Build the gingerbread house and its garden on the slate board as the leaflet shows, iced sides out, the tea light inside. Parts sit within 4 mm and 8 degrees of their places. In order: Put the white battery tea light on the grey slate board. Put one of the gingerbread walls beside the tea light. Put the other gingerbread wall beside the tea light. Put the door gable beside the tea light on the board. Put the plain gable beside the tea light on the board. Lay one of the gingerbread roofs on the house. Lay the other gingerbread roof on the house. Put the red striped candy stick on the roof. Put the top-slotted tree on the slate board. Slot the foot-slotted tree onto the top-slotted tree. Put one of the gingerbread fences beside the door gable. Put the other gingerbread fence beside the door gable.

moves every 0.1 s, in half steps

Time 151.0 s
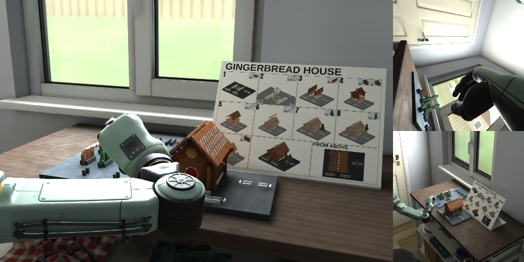C515 R470557432490532594435426519014t519540648i531573650m508573650r487549580e416544357

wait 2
Rt500498501i500502501m500499500
Rt500487503i499515503m499491493
Rt500470503i497532503m498479471
Rt500457499i493539499m499480453
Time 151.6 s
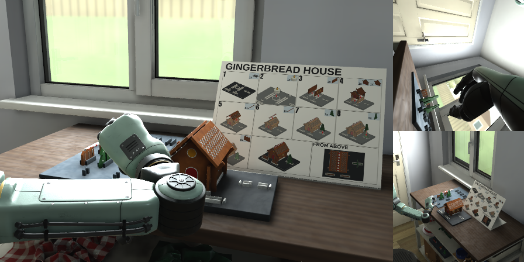C515 R470557432490532594435426519024t519531651i530584653m508566644r487549580e416544357

Rt501465497i490534495m500492454
Rt500477496i493520495m501500475
hold
Rt500496499i499502499m501501496
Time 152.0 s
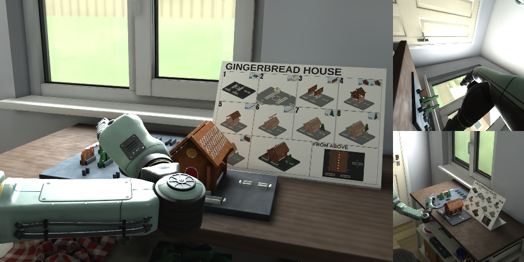C515 R470556432490532594435426519081t519488648i521625648m507551593r487549580e416544357

hold
R498496509498500499500t500507501i499491502
R492490522494498498500t500511501i499487502
R484482546484494495500t500511500i500486501
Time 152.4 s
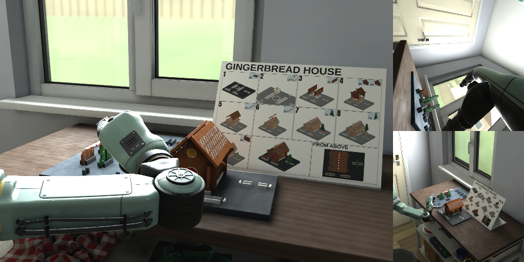C515 R469556435490534593435427520071t520494649i519616650m508553590r487549580e416544357

R476476571475490493500t500509500i500489500
R470474589472488490500t500509500i500490500
R465478598469488488500t500510500i500490494
R464482602466488488500t500509497i500490488
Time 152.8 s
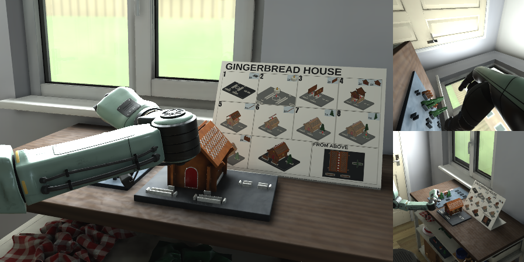C515 R462552453486555582427438529050t520507649i520600649m508553590r487549580e419543362

R464486602469486488500t500510490i501491484
R461490602469486488500t501511484i502492487
R460494604467488486500t502509484i502491493
R459498605469488485500t502508490i502491497
